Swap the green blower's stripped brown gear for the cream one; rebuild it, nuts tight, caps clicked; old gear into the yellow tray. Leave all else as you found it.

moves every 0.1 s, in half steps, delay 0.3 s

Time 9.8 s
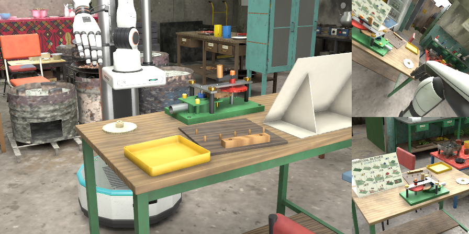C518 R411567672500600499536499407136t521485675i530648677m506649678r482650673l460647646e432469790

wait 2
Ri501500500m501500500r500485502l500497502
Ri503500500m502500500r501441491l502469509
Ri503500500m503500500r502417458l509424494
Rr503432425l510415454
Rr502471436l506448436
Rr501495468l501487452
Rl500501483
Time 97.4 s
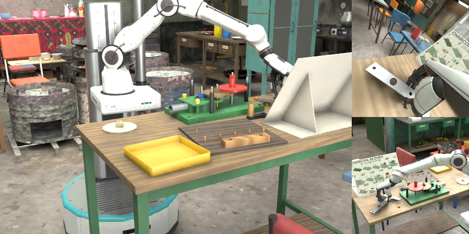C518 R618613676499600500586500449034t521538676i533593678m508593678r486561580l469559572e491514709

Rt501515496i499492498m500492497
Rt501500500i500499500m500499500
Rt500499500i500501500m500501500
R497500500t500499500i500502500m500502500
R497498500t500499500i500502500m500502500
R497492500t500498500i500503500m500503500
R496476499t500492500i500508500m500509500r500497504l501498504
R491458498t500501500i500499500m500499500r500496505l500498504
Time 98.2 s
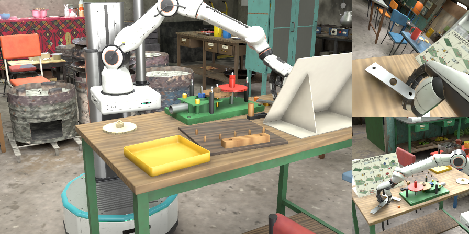C518 R618613676500600499586500449038t521535676i533595678m509595678r486561580l469559572e491514709

R477452492500504500500t500504500i500497500m500497500r500498508l501498508
R460452485500510500500r500499505l501499506
R441450476500516500500l500500504
R427450471501520501500r500500503l500500502
R419450469501520501500r500500503l500500503
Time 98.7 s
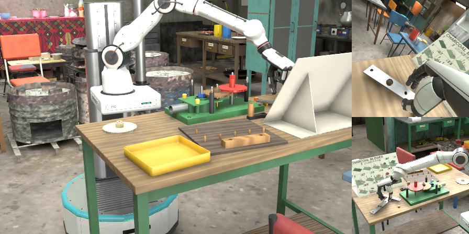C518 R614605675500600500585500447040t521535676i533597678m509597678r486558587l469556579e488510709

R417452470500520503500r500500503
R415452468500520503500r500500503
R417454467500520503500l501499501
R417454467500520503500
R417454467500520503500r500500501
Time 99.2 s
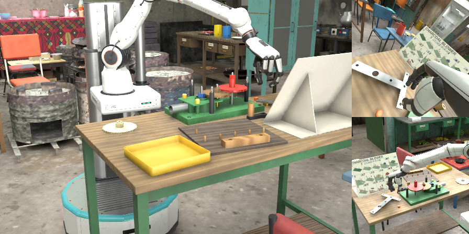C518 R594592667501600500574499433038t521537676i533596678m509596678r486557592l469556584e472498711

R417454467499520504500
R417456467499520504500
R422460469500520503500
R432464473500518503500
R447472478500512503500
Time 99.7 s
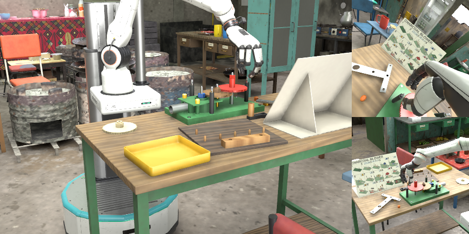C518 R572580658501600500560499420038t521537676i533596678m509596678r486557594l470555585e454489713

R461480486500508503500
R480490492
R493496499
hold
hold
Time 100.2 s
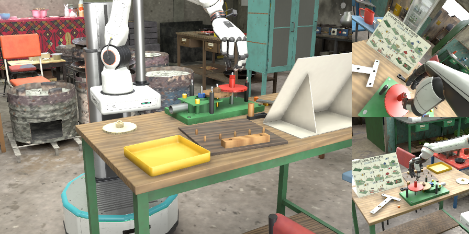C518 R558572652501600500549500413038t521537676i533596678m509596678r486557594l470555585e443485716

R497514500499502501500
R497532500t500502500i500497500m500497500
R500548500t500504500i500494500m500495500
R500552500t500504500m500495500
R497542500t500504500i500494500m500495500
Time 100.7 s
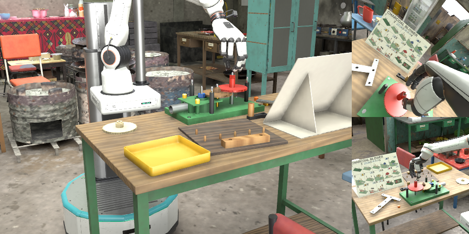C518 R557575652500600500549500413038t521537676i533596678m509596678r486557594l470555585e443486716

R496530502t500504500i500494500m500495500
R497514500t500504500i500494500m500495500
Rt500504500i500494500m500495500
Rt500504500i500494500m500495500
Rt500504500i500494499m500498499
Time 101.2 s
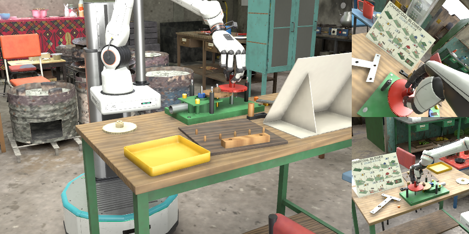C518 R557586652499600500549500413023t522543676i533586678m508588678r486557594l470555585e447486715

Rt499500500i500498499
Rt500509498i499494498m500495498r500500498l500500498
Rt502516495i498491497m500491497r500500496l501500496
Rt502517495r500500496
R497496503t502517495i498490497m500490496r500500496l501501496
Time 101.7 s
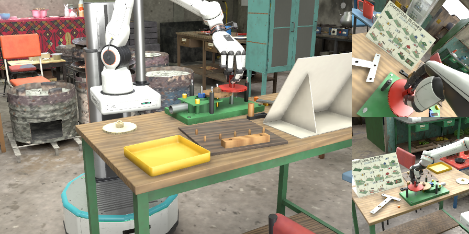C518 R558586652500600500549500413016t521546677i534582678m509585678r486557594l470555585e447487715

R499480501r500500496l501501496
R497460500t503518494i498489496m499489495r500500496
R497440500t503521493i498488496m499488495r500501496l500501497
R496432502r500501496l500501497
R499428501t503524492i497487495m500488495r499501496l500501497
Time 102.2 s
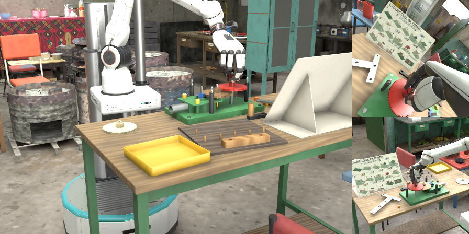C518 R558584652500600500549500413012t521548676i534580678m509583678r486557587l470556578e446486715

R499432499r499501497l500501497
R498444485t504523492r499501497
R497458462r500502498l500501498
R494482435
R494504415
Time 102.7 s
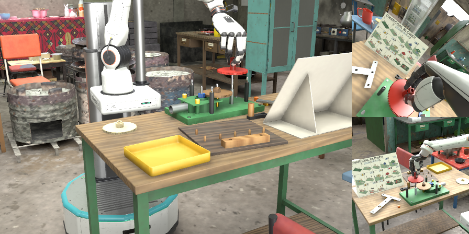C518 R557567652500600500549500413011t521548676i535580678m509583678r486558581l470558573e442485716

R492522403t504524492r499502499l500501500
R487532401
R483542403499500499500
R480548403
R478552409
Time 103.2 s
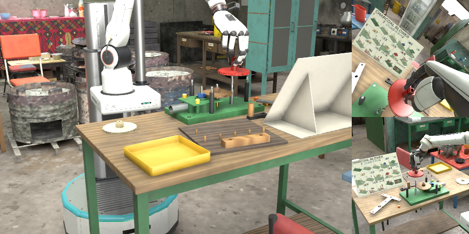C518 R556566631499600500549501413011t521548676i535580678m509583678r486560579l469560572e447487711

R474556411
R470562415
R467564421
R462568427
R459570435t505524492
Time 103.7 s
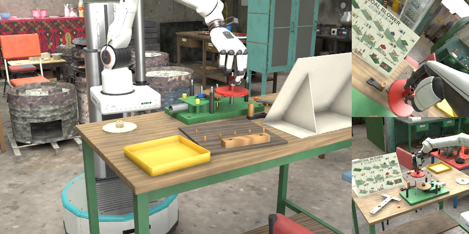C518 R551581606499600501549501413011t521548676i535580678m509583678r485561579l469560572e454492699

R460568446499500499500
R464562459
R478548477
R488534492
R494518500
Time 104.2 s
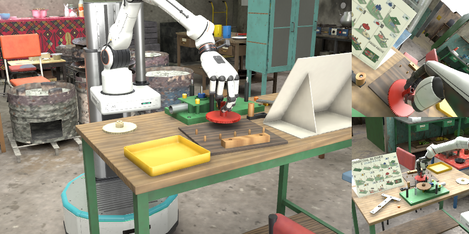C518 R541600587499600501549501413011t522548676i535580678m509583678r485561579l469560572e457498687

hold
R499498501
hold
hold
R499502501
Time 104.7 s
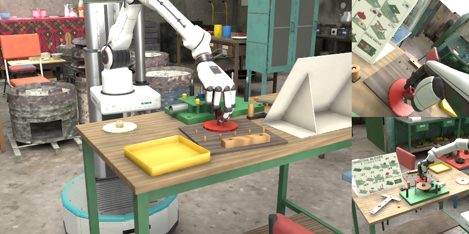C518 R539606585499600500549500413011t523548676i535580678m509582678r485561579l469560572e458500684

R499508501
R496510502
R496508502
hold
hold
R499498501
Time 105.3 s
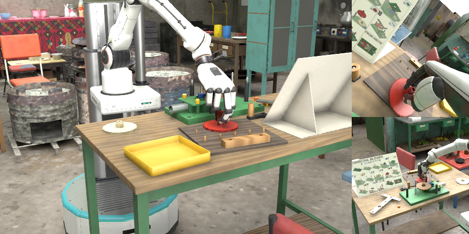C518 R539608585499600500549500413011t524548676i535580678m509582678r485561579l469560572e458500684

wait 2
Rt501520494i497489496m499492497
R497500500t500508498i499496499m500497499
Rt500499500i500501500m500501500
R497498500t500499500i500501500
R499496501t500499500i500502500m500502500
R499490501t500498500i500502500m500503500
R499472501t500495500i500506500m500506500r500499501l500499501
R499448501t499498500i499506500m500503500r500498503l501498503
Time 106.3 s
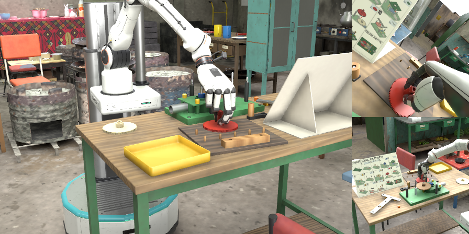C518 R539609585499600500549500413015t524546677i535582679m509583678r485561579l469560572e458500683

R500426506t499494500i499509500m500507500r500498506l501497504
R505412513t499492500i499510500m500509500r500499504l502496505
R513416533t499494500r500499508l501498506
R519426556l501499505
R519442580r500499506l500501504
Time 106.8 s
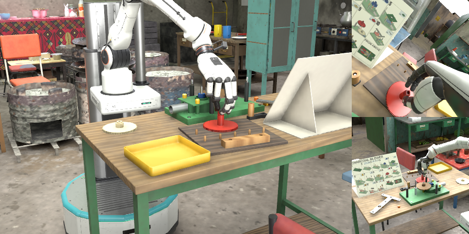C518 R540596586500600500549500413029t523540677i534591679m509591678r486558584l469557576e456498686

R514454597i500500499r500500503l501500503
R504470605r500500503
R499480608l501500502
R493488611501500501500l500500501
R489494609
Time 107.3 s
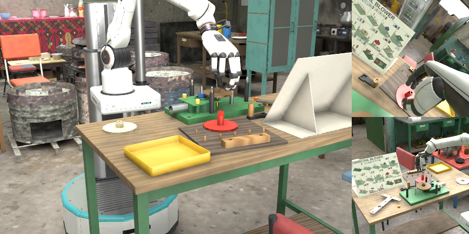C518 R544580605500600499549499413039t522536677i534597678m509597678r486557592l470555583e451491699

R486502604
R484508594
R486514569
R489518547
R494514524
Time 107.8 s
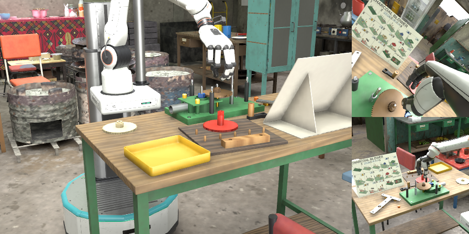C518 R543578634500600498549498413039t522536677i534597678m509597678r486557594l470555584e440485714

hold
hold
hold
hold
hold
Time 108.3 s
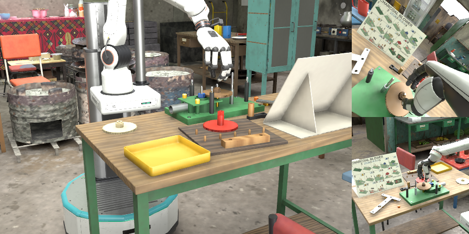C518 R541581643499600499549500413039t522536677i534597678m509597678r486557594l470555584e435484718

R497512500
R497526500501500499500t499503500i500499500m500497500
R497538500t499506500i500496500m500495500
R497540500m500495500
R496536502t500505500i500496500m500495500
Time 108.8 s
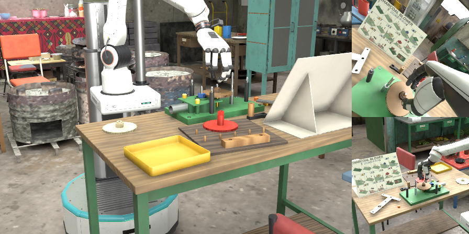C518 R541583643499600500549500413039t522536677i534597678m509597678r486557594l470555584e436484717

R496526502t500505500i500496500m500495500
R497512500i500496500m500495500
Rt500505500i500496500m500495500
Rt500505500i500496500m500495500
Rt500500499i500496501m500500499
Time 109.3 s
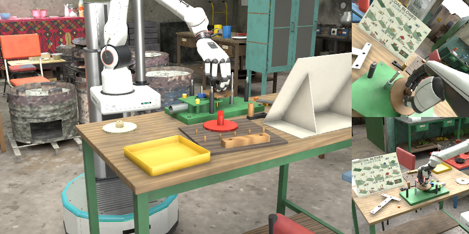C518 R541593643500600500549501413023t521544677i534591678m509588678r486557594l470555584e439485716

Rt500499499i500496500m500500499
Ri500495500
Ri500494500
Rt501505499i499498499m500498499r500500499
Rt501514497i499496498m500495498r500500496l501501497
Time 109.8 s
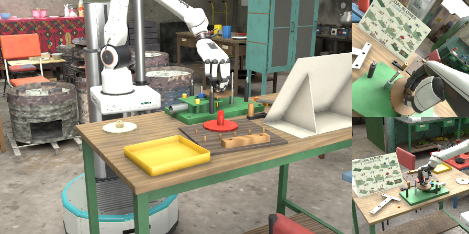C518 R541593643500600500549500413019t521545676i534585678m509587678r486557594l470555584e439485715

Rt502515496i499496498m500494498l501501496
Rt501515496i499493498m500494498r500500496
Rt501515495i498492497m499493497r500500496l501501496
Rt501515496i498490497m499492497r500500496
Rr500501496l501501497
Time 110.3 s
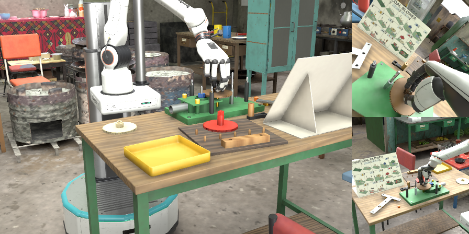C518 R541593643500600500549500413015t522548676i534584678m509585677r486557590l470556581e439485715

Rm500492497r500501496l500501497
hold
Rt502516495r500501496l500501497
hold
Ri498492497r499501497l500501498
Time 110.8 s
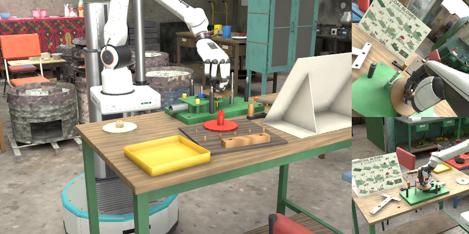C518 R541593643500600500549500413014t521548676i534583678m509585677r486558584l470558576e439485715

R497494500
R497480500r499502498
R497460500
R497444500t502517495i498491497m500492497r500502499
R497436497
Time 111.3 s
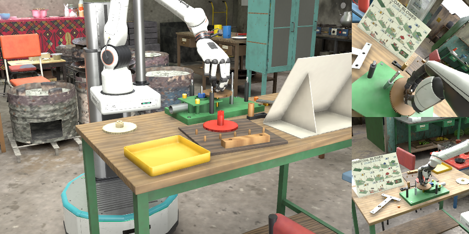C518 R541592643500600500549500413014t521548676i534583678m509585677r485559580l469559573e439485715

R492438485500502500500t502520493i498489496m500491496
R484446467t502522493i498488496m499489496
R476462443500502500500t503523492m499489495
R467476424500504500500
R461488410500504500500
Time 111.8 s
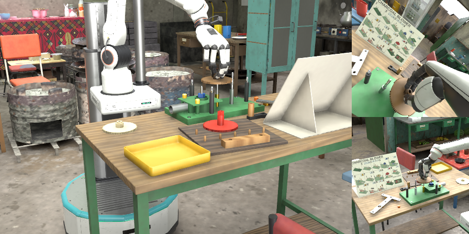C518 R540578641500600500548500412014t521548676i533583678m509585677r486561579l469559573e434484718

R459496405500504500500
R456500403499504499500
R458504404499506499500
R458508404
R456510403497504500500
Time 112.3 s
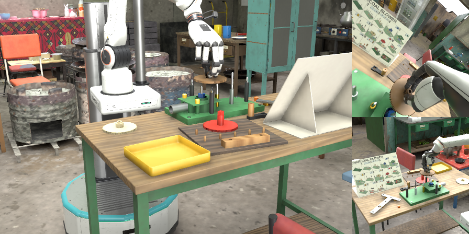C518 R531573618500600501546501411014t522549676i534583678m509584677r486561579l469559573e437485713

R456512403497506500500
R458512404497506500500
R459516405497506500500
R458516404
R458518407497504500500
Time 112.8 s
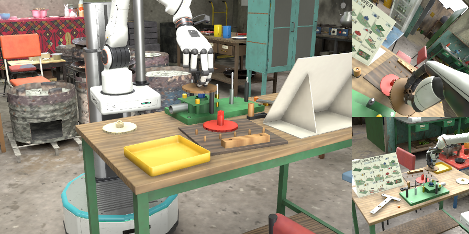C518 R519577591500600501542501409014t522549676i534583678m509584677r486561579l469559573e441488702

R458520407496506499500
R459522408496506499500
R461522407497506500500
R461524407
R461528407499504499500
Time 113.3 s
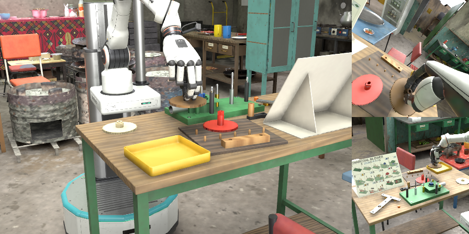C518 R508582565500600501538501407014t522549676i534583678m509584677r486561579l469559573e445494685

R461530407497506497500
R461534410496506499500t501522492
R465536419
R472536430497504500500
R479534448
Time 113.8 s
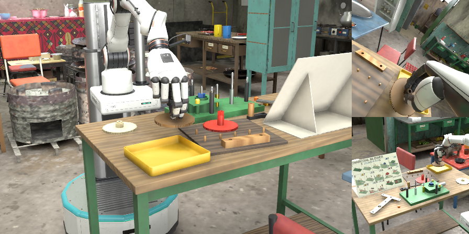C518 R497590539500600502534502406014t522549676i534583678m509584677r486561579l469559573e446508666

R487530469496504499500
R494516486
hold
hold
hold
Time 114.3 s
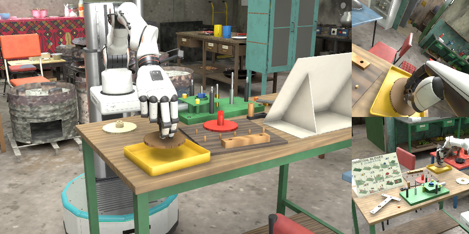C518 R491600525500600501531501405014t521549676i534583678m509585677r486561579l469559573e446522653

hold
hold
R502498504
R503498503
hold
hold
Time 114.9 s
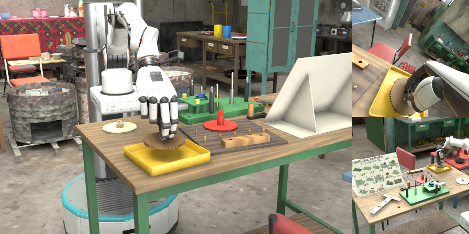C518 R491600524500600500531500405014t521549676i534583678m509585677r486561579l469559573e446522653

hold
R496510499
R496526496
R497538497501500501500
R499540499
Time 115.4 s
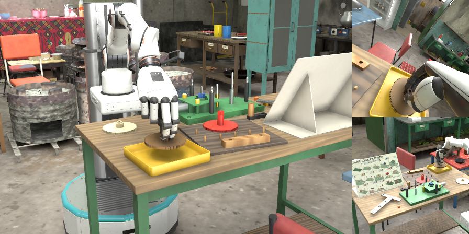C518 R492600524500600500531500405014t521549676i534583678m509585677r486561579l469559573e446522653

R499532501
R499524504
R499510501
hold
hold
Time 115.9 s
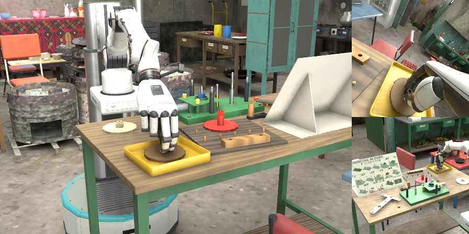C518 R491610524500600501531501405014t521549676i534583678m509585677r486561579l469559573e447526651

Rt502517495i498491497m500492497
R499498501t500506499i500497499m500497499
Rt500499500i500501500m500501500
R499496501t500499500m500501500
R499494501t500499500i500502500m500502500
R499490501t500498500i500502500m500502500
R499472504t500495500i500507500m500506500r500499502l500499502
R496452507t500490500i500512500m500510500r500500505l500500504
R487448520500498500500t500493500i500510500r500498505l500499505
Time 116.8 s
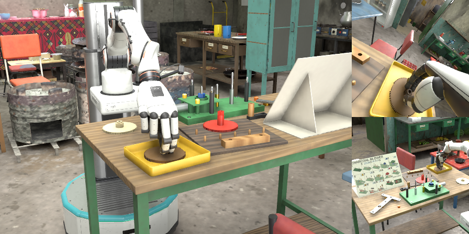C518 R491610524500600501531501405019t521545676i534585678m509587677r486561579l469559573e447526651

R476456538500496500500r500497509l501497507
R460466561500494500500i500501500r500498507l501497506
R448476580501492499500r500501505l501498504
R441486590501492499500t501500500r500500503l501500502
R440494592503492500500l501500502
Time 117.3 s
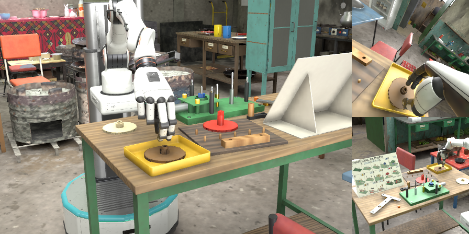C518 R488600529500600500533500406039t521537676i534597678m509597677r486558588l469556580e444518656

R442498593504492501500r500499502
R439502593504492501500
R440502592503492500500
R440504592503492500500
R440506595504492501500
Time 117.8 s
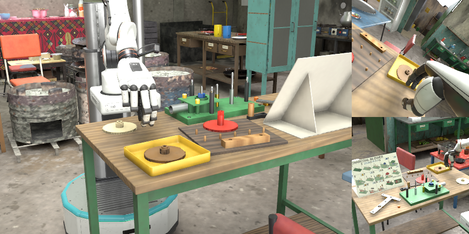C518 R472597554500600499540499408039t521536676i534597678m509597677r486558593l470556584e435498675

R442508593504492501500
R444508587506492500500
R449508579506492500500
R460508561503494500500
R472506542
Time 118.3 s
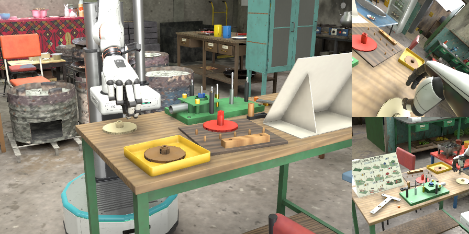C518 R456599578500600498546499411039t521536676i534597678m509597677r486558593l470556584e428488696

R485502522504498501500
R496500507
hold
hold
hold
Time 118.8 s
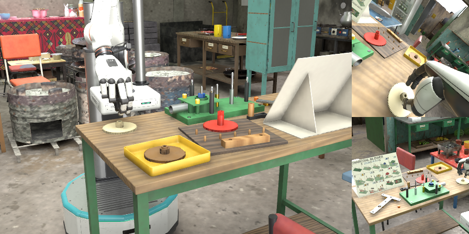C518 R449600591500600499549499413039t521536676i534597678m509597677r486558593l470556584e426485707

hold
hold
R497500500
hold
hold
R500498500
